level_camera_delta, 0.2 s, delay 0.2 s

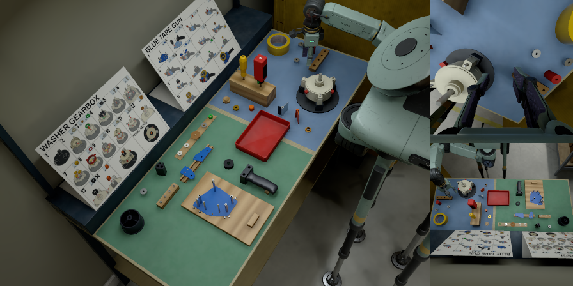R 271 1222 1316, 0 100 -1, 6 1 100, 48. Base. Camera 1343, -8 80 59, 100 10 0

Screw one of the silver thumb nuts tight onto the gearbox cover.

R480542576501432500500 B500500500
